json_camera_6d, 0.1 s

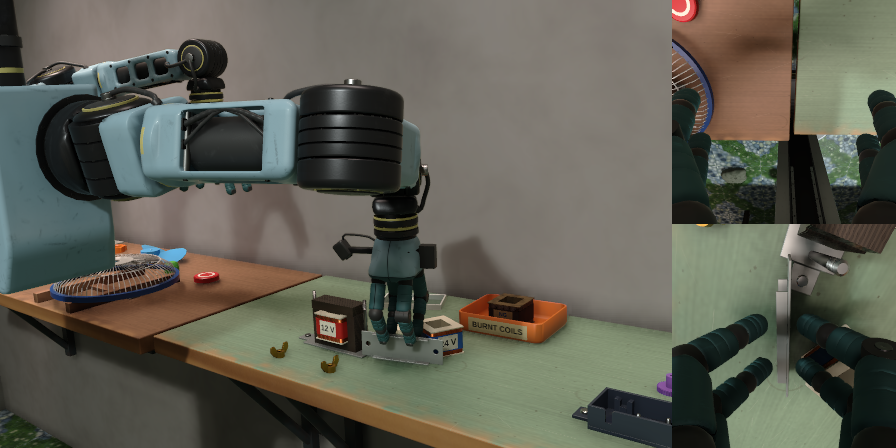R 89 147 939, 6 98 19, 38 -20 90, 19, tips 19 -19 130, 19 17 130, -19 17 130, -19 -17 130. L -219 -71 1229, 6 98 18, 75 8 -65, 112, tips 19 66 131, 19 -66 131, -19 -66 131, -19 66 131. Base. Camera 367, -6 -98 -18
{"right": {"position": [0.089, 0.147, 0.939], "rotation": [-0.923, -0.018, 0.385, 0.381, -0.195, 0.904], "gripper": 0.019, "thumb": [0.019, -0.019, 0.130], "index": [0.019, 0.017, 0.130], "middle": [-0.019, 0.017, 0.130], "ring": [-0.019, -0.017, 0.130]}, "left": {"position": [-0.219, -0.071, 1.229], "rotation": [0.655, -0.176, 0.735, 0.754, 0.075, -0.653], "gripper": 0.112, "thumb": [0.019, 0.066, 0.131], "index": [0.019, -0.066, 0.131], "middle": [-0.019, -0.066, 0.131], "ring": [-0.019, 0.066, 0.131]}, "base": [0.000, 0.000, 0.000]}

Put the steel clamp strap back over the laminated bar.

{"right": {"position": [0.089, 0.156, 0.940], "rotation": [-0.922, -0.016, 0.386, 0.381, -0.196, 0.903], "gripper": 0.012, "thumb": [0.019, -0.017, 0.131], "index": [0.019, 0.016, 0.131], "middle": [-0.019, 0.016, 0.131], "ring": [-0.019, -0.015, 0.131]}, "left": {"position": [-0.219, -0.071, 1.229], "rotation": [0.655, -0.176, 0.735, 0.754, 0.075, -0.653], "gripper": 0.112, "thumb": [0.019, 0.066, 0.131], "index": [0.019, -0.066, 0.131], "middle": [-0.019, -0.066, 0.131], "ring": [-0.019, 0.066, 0.131]}, "base": [0.000, 0.000, 0.000]}
